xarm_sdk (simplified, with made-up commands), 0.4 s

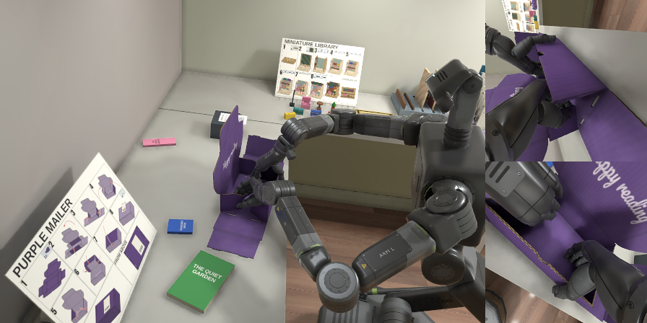R 547 -33 806, -23 -5 -97, 94 24 -24, 63, tips 18 8 124, 22 87 125, 4 85 125, -13 81 122, -27 83 110. L 607 113 811, 70 6 -71, -2 100 6, 0, tips 15 -40 123, 21 -55 126, 4 -50 125, -12 -47 120, -27 -49 108. Base. Camera 367 1104 1658, 20 -81 -56, -95 -30 9
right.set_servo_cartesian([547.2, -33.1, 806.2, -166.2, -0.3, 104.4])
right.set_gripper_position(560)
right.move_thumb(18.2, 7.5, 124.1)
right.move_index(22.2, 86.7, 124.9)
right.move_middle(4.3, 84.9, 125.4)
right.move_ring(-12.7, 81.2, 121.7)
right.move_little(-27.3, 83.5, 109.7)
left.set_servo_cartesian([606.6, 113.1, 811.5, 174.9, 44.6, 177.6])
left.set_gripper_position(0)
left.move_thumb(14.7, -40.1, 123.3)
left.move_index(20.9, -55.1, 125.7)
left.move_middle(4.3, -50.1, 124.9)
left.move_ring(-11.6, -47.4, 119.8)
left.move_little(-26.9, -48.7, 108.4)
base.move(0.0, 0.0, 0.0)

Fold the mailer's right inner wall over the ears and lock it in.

right.set_servo_cartesian([549.0, -41.0, 797.4, -164.0, 0.0, 103.8])
right.set_gripper_position(386)
right.move_thumb(15.3, 14.2, 124.5)
right.move_index(21.0, 82.2, 125.9)
right.move_middle(3.9, 82.6, 125.3)
right.move_ring(-12.8, 80.1, 121.7)
right.move_little(-27.4, 81.8, 109.6)
left.set_servo_cartesian([607.9, 112.6, 808.5, 174.7, 44.2, 177.4])
left.set_gripper_position(5)
left.move_thumb(7.7, -60.9, 113.5)
left.move_index(19.4, -34.6, 115.8)
left.move_middle(4.5, -47.4, 123.6)
left.move_ring(-11.6, -46.9, 120.1)
left.move_little(-27.0, -48.7, 108.4)
